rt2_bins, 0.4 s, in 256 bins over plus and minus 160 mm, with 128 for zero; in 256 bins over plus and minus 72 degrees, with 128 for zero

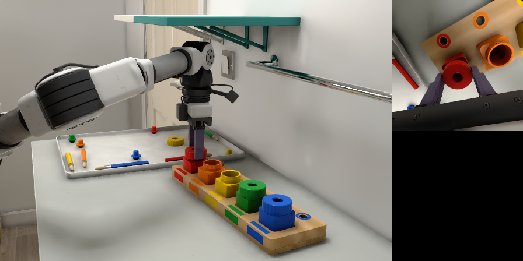R 726 -75 80, -1 0 -100, -14 -99 0, 52. Base. Camera 355 -1025 402, 35 90 -26, 93 -36 1

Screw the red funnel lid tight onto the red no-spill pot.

0 128 128 128 128 128 45 144 128 128 128
